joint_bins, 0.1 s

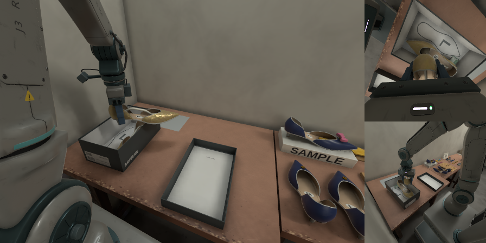R joints -19 13 11 121 -3 47 -101, 410 192 154, -1 0 -100, 74 67 -1, 50. Torso joints 458. Base. Camera 43 -219 449, 77 37 -52, 44 -90 1

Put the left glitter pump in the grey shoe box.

122 127 125 129 129 127 110 95 128 128 128 128
